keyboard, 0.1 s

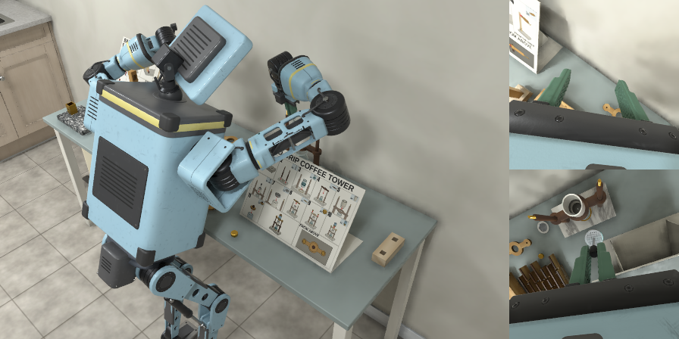R 112 854 1423, 20 97 16, 61 0 -79, 11. L -315 834 1859, 20 71 68, 96 0 -28, 68. Base. Camera 1207, -2 61 79, 100 3 0

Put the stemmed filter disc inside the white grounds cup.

R> d5 f8 w12 k1 e1 j1 x11
